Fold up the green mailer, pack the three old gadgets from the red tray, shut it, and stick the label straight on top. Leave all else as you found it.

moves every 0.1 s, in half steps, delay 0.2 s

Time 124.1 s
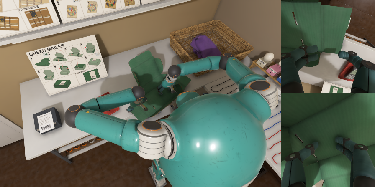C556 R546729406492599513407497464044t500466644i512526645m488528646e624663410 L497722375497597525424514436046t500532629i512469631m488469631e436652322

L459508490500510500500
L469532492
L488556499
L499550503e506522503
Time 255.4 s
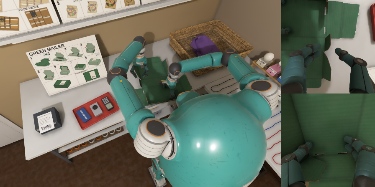C556 R552729404500600501480499598087t500448645i512549646m488554646e626657411 L503707423504598480402500480034t500526645i512475646m488475646e476644365

L504538495t500498500i500502500m500503500
Lt500495499i500504499m500504499
Lt500500501i500501501m500501501
Lt500496499i500503499m500502499
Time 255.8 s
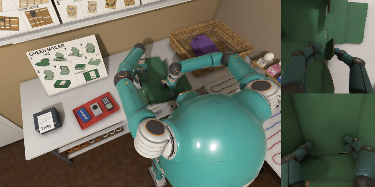C556 R552729404500600501480499598087t500448645i512549646m488555646e626657411 L505719421506596472402500479026t500522645i512478646m488478646e483650367

Lt500498501i500502501m500502501
Lt500496500i500504500m500504500
L501502502t500497501
Lt500496500i500505500m500505500
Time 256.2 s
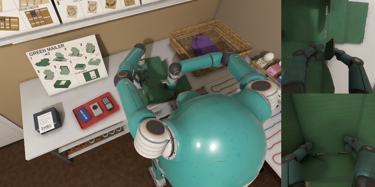C556 R552729404500600501480499598087t500448645i512549646m488554646e626657411 L505719421505596473402500479020t500519645i512481646m488481646e483650367

Lt500496500i500504500m500504500
Lt500495500i500504500m500504500
Lt500495500i500504500m500505500
Lt500495500i500504500
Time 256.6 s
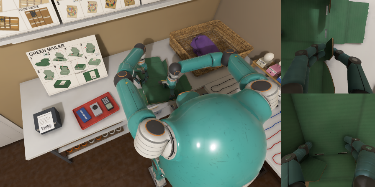C556 R552729404500600501480499598087t500448645i512549646m488554646e626657411 L505719421505596473402500479010t500514645i512486646m488486646e483650367

Lt500495500i500504500m500504500
Lt500495500i500505500m500505500
L500504500t500500499i500505500m500502500
Lt500501500i500505500m500500499
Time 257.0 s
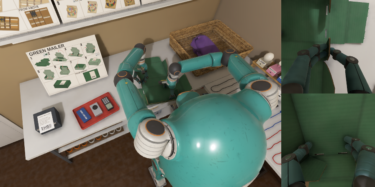C556 R552729404500600501480499598087t500448645i512549646m488554646e626657411 L505719421505596473402500479002t500509646i512490646m488490647e483650367

Lt500490495i500506497m500507497
Lt500479490i500511494m500514494
L499502503t500472484i500517491m500520491
Lt500475485i500518490
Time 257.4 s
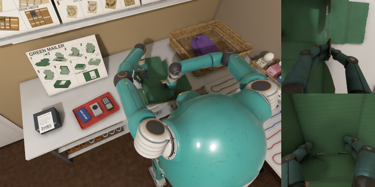C556 R552729404500600501480499598087t500448645i512549646m488554646e626657411 L505719421505596473402500479000t500508645i512493646m488491646e482651366

L500500500504500500500m500520490
L503500492513502503500e456490485
L505498484521500505500
L509498478528500506500
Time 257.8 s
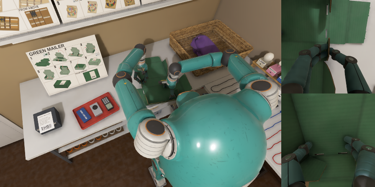C556 R552729404500600501480499598087t500448645i512549646m488554646e626657411 L506719421505597476402500479000t500506645i512493646m488492646e481651366

L508502476530500505500
L509504473530500505500
L508506471530500505500
L508510471530502505500
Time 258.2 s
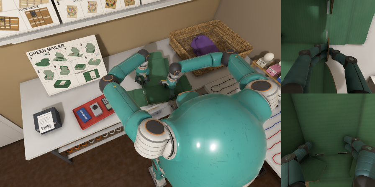C556 R552729404500600501480499598087t500448645i512549646m488554646e626657411 L507718416499600500402499479000t500506645i512492646m488492646e464648357

L507512474527502504500
L506514477522500504500
L505516479518500504500t500477486i500520489m500518492
L504516482514500502500
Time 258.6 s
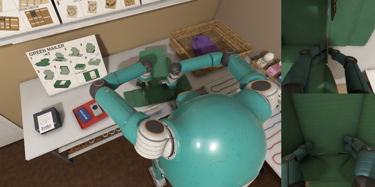C556 R552729404500600501480499598087t500448645i512549646m488554646e626657411 L508719412496598520402500480000t500506645i512492647m488493645e457649352

L502514486509500500500
L502512490
hold
hold
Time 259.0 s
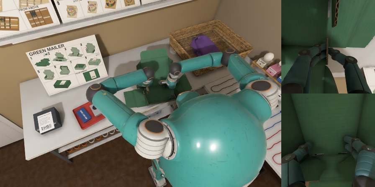C556 R552729404500600501480499598087t500448645i512549646m488554646e626657411 L509721409494595531402501479000t500506645i512492647m488493645e454650348

R501506497t500503500i500499500
R501482497t500509501i500495501m500494501
R500442500t500518499i500486500m500486501 L499508498496500502500
R500406500t500527497i500479499m500479500
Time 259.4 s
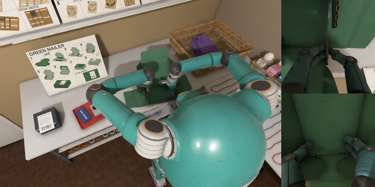C556 R553729404500600500480500598085t500450645i512550646m488554647e626657412 L509721409494595531402501479000t500506645i512492647m488493645e454651348

R504396498t500525495i500479498m500480499e508438512
R508406498498498501500t500491500i500498500m500499499e511442508 Li500521489m500517492
R509438500501484502500t500491503i500500501m500498500 L499510498
R511472499502470504500t500493503m500497500
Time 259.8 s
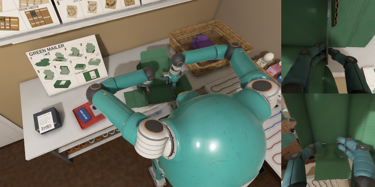C556 R553709404500600501480499598037t500477643i512528646m488534647e627648414 L509720409493595531402500479000t500506645i512492646m488493645e454651348

R512492498502466504500
R515494499502464504500t500503500
R515494499502464504500
R516494501504464503500
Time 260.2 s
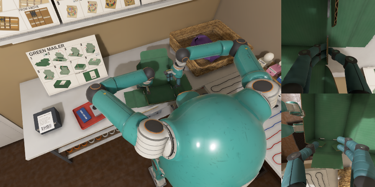C556 R556702404496600502456497590047t500467646i512531647m488532647e632641414 L509720409494595531402500479000t500506645i512492646m488493645e454650348

R518494500504464503500
R518496500503464505500 Lt500478487i500522488
R517496498503464505500
R517494498502464504500
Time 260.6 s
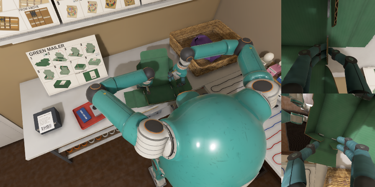C556 R559701403493600503436494577046t500468646i512531647m488531647e637640413 L509720409494595531402500479000t500506645i512492646m488493645e454650348

R518494500502464504500
R518494500503466505500
R518494500505466504500
R518496500504466503500
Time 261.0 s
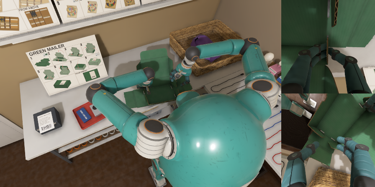C556 R563699403489599502418490556046t500468646i512531647m488531647e643639412 L509720409494595531402500479000t500506645i512492646m488493645e454650348

R517496498502466504500
R517494498502466504500
R518492500502464504500e527484491
R518494500505464504500
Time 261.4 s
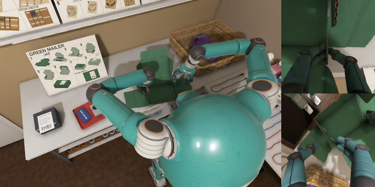C556 R567698403485599501407486533046t500468646i512531647m488531647e649637410 L509721409494595531402500479000t500506645i512492646m488493645e454650348

R516494501505464504500
R518494500502464504500
R519496502502464504500
R522498502503466505500
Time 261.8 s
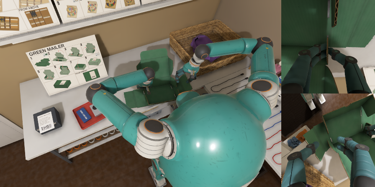C556 R571696403482598499402482505046t500468646i512531647m488531647e655634408 L509721409494595531402500479000t500506645i512492646m488493645e454651348

R534500505503472510500
R551502507499480516500
R577512514497488524500 Li500523487
R595524518494496532500
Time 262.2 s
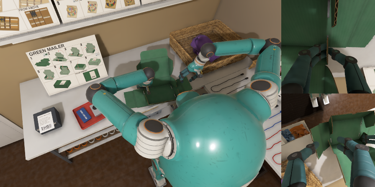C556 R577696403477597495405476482046t500468646i512531647m488531647e663633403 L509721409494595531402500479000t500506645i512492646m488493645e454651348

R598540519493498535500
R587548520495500530500
R555532514498500519500
hold
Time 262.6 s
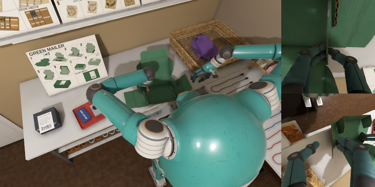C556 R596702407454588489414453482046t500468646i512531647m488531647e684627384 L509721409494595531402500479000t500506645i512492646m488493645e454651348

R500502500
hold
hold
hold
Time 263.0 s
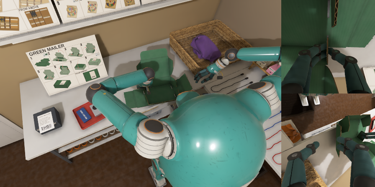C556 R600704408449586489416448482046t500468646i512531647m488531647e688624379 L509721409494595531402500479000t500506645i512492646m488493645e454651348

R496526522497500511500
R490552541495498521500
R484560542495498521500e483556529
R476550533498500517500
R463532524499502512500
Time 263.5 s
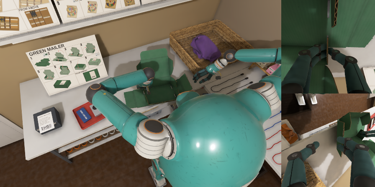C556 R598710412443581487421442482046t500468646i512531647m488531647e687630381 L509721409494595531402500479000t500506645i512492646m488493645e454651348

R455516514498502510500
R455500505498500510500
R460488496499500512500
R463484490498500510500 Lt500478488i500524486m500516493
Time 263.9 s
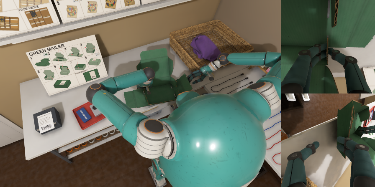C556 R589717417434574485428432484046t500468646i512531647m488531647e682641387 L509721409494595531402500479000t500506645i512492646m488493645e454651348

R469488489498500505500
R483494493499500503500
R495500498
hold
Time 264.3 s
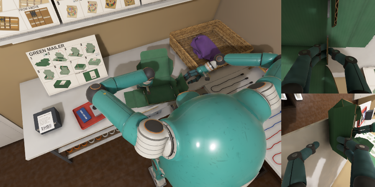C556 R583714416430570484432428485046t500468646i512531647m488531647e681643388 L509721409494595531402500479000t500506645i512492646m488493645e454651348

hold
R489496488501500502500
R477492473500502504500
R474494468498500505500 L500512496501500502500
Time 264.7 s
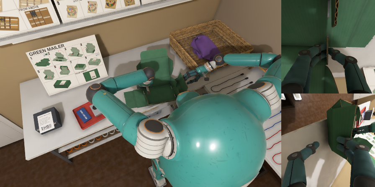C556 R582714415430569484432428485046t500468646i512531647m488531647e681643388 L509721409494595531402500479000t500506645i512492646m488493645e454651348

R480496470 L500514491505498502500
R484498470499500503500 L500518487508498503500
R487498471500500504500m500501500 L500520487508500503500
R490500472 L500522487508500503500
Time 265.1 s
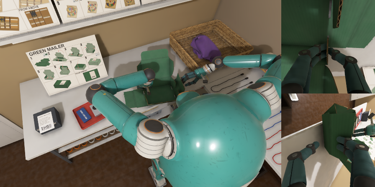C556 R577713409428567484434426485046t500468646i512531647m488530646e681643388 L510721408493594534402500479000t500506645i512492646m488493645e453651348

R494500476 L501522488505500502500
R495500487 L500522491501500502500
R495500496 L499518494
R496502500m500502501
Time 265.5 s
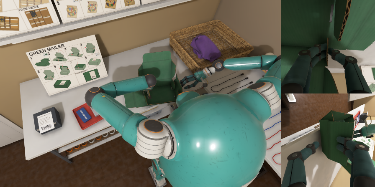C556 R575712403426566484436425486046t500468646i512531647m488530646e682643387 L510723406491591542402501479000t500506645i512492646m488493645e452654345

hold
hold
Rm500501500
R497500499498500501500
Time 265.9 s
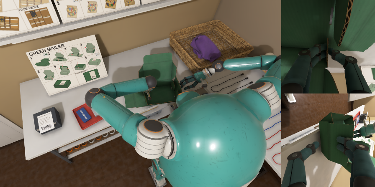C556 R575712402426566484436425485046t500468646i512531647m488531647e682643388 L510724406491590542402500479000t500506645i512492646m488493645e452655345

R487502496499502503500e494500505 L499514498
R475504491498504505500e491506509 L499516498t500479488i500524485
R470506486499504507500e489512510
R470510486498504505500 L497516499
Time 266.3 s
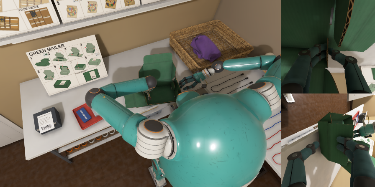C556 R573712402425564485437424487046t500468646i512531647m488531647e681643388 L510724406491590542402500479000t500506645i512492646m488493645e452655345

R464512487501502493500
R459514490502502483500
R471508497
R489504501500500496500i500501500m500502501
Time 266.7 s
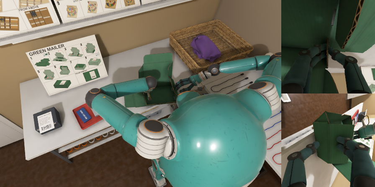C556 R566714398425565486436424488046t500468646i512530647m488530646e677645392 L510724405491590542402500479000t500506645i512492646m488493645e452655345

hold
Ri500502500
hold
R497502499500500496500t500505500i500496500m500496500 Lm500515494
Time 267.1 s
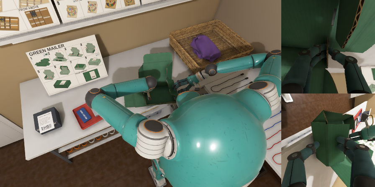C556 R564715398427567487434426488047t500468646i512531646m488532647e674644395 L510724406491590542402500479000t500506645i512492646m488493645e452655345

R492506488501502484500m500495500e485504510
R487510480503506471500t500506500m500495500e475514517
R490512485507508465500t500506500i500495500m500495500
R494516492508504462500t500506500m500495500
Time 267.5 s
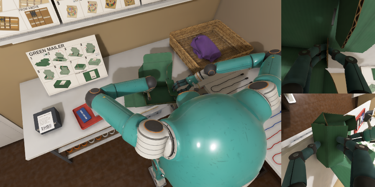C556 R563715397432573488428431488041t500472646i512529646m488530647e672644396 L510724406491590542402500479000t500506645i512492646m488493645e452655345

R495524496508502460500t500506500
R496530497512502458500t500506500i500496501 Lt500476485i500519490m500518491
R500536496513502455500t500506500i500496501
R500544496512504453500t500506500i500497502
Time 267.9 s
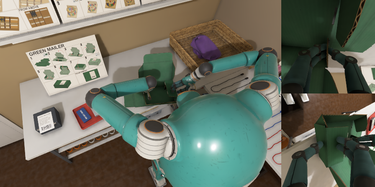C556 R562715396453588498413453486033t500480646i512530645m488530646e662645403 L510724406491590542402500479000t500506645i512492646m488493645e453654345

R497502504500500500500t500493500i500494503m500494501 L497502504500500500500
Ri500494504m500494502
Rt500491500i500495503m500495501
Rt500497500i500496502m500498500
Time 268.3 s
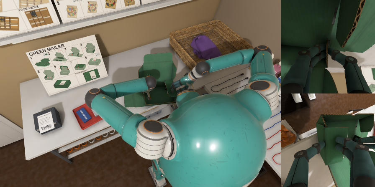C556 R562714396456590499411456486029t500480646i512527646m488526647e659645405 L510724406492590543402501479000t500506644i512491646m488492645e452655345

Rm500500499
hold
Rm500501500
hold
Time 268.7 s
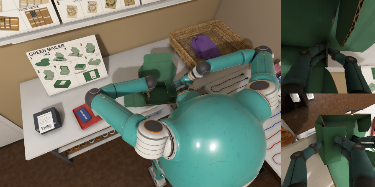C556 R562713396456590500411457484032t500475646i512523647m488523646e660645404 L510723406491590543402500479000t500506644i512491646m488492646e452655345

hold
R506508499494508492500t500499500i500500501m500502500 L498510501t500477487
R509508495488514490500t500490500i500510501m500510500 L498512501
R507508492486518494500t500482500i500520500m500518500 L498512501
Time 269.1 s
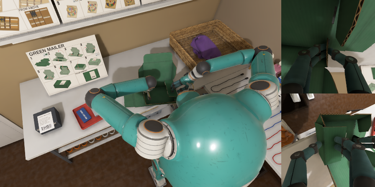C556 R562713396457590500411457485032t500475646i512524647m488524647e660645404 L510723406491590543402500479000t500506644i512491646m488492645e452654345

R506508490483518498500t500483500i500524499m500518500
R503506492482518500500i500523498m500512500 L498512501
R502504495483520502500i500516498
R503504494483520502500i500501499m500503500
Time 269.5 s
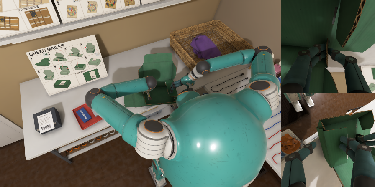C556 R563714394459591495409459502067t500458646i512543647m488540647e660645404 L510724406491590543402501479000t500506644i512491646m488492645e452655345

R503504494481518503500i500494500m500502500
R503504492477518503500i500492501
R502504490475518504500
R503504487475518504500
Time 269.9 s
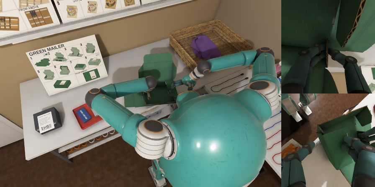C556 R564714392456589488411459521074t500456646i512548646m488546647e663646403 L510724406491590543402501479000t500506644i512491646m488492645e452655345

R502504486475518504500i500499500m500497500
R502504486476518506500m500496500
R502504486480518508500m500495500e519502485
R502506486480520510500m500494500e520502483
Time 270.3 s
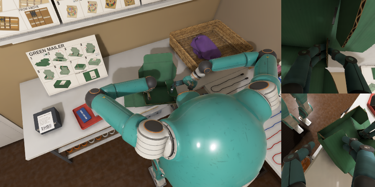C556 R564714389450584479417461540074t500456646i512544647m488548646e666647400 L510724406491590543402501479000t500506644i512491646m488492645e452655345

R502506486481520512500m500493501
R500506487484520513500
R496508488487520514500m500492501
R495508487488522515500m500492500
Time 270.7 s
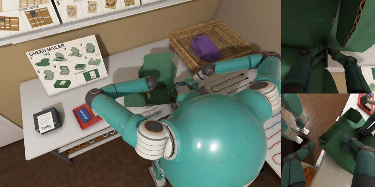C556 R564714385440576476428461557073t500456646i512544647m488547646e670648397 L510724406491590543402501479000t500506644i512491646m488493645e453654344

R495508487489522517500m500491500
R493510490493520517500m500490500
R492510493497520515500
R494510492498520517500m500490500
